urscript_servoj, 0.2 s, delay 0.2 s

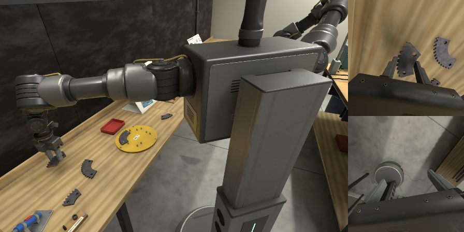R joints -40 130 15 133 -47 3 153, 368 -410 229, 0 0 -100, 0 -100 0, 110. L joints 86 82 -122 64 -57 14 -131, 315 759 79, 0 1 -100, -46 -89 -1, 45. Torso joints 813. Base. Camera -453 357 712, 82 -20 -54, -25 -97 -3
servoj([-0.6993, 2.2766, 0.2604, 2.3131, -0.8180, 0.0474, 2.6768]) # right
rq_move(0) # right
servoj([1.5034, 1.4381, -2.1237, 1.1148, -0.9953, 0.2446, -2.2923]) # left
rq_move(151) # left
set_torso([0.813])
set_base([0.000, 0.000, 0.0000])

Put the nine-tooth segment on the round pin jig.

servoj([-0.6990, 2.2752, 0.2598, 2.3119, -0.8178, 0.0477, 2.6746]) # right
servoj([1.5514, 1.5085, -1.9796, 1.6052, -1.1432, -0.0207, -1.3999]) # left
rq_move(174) # left
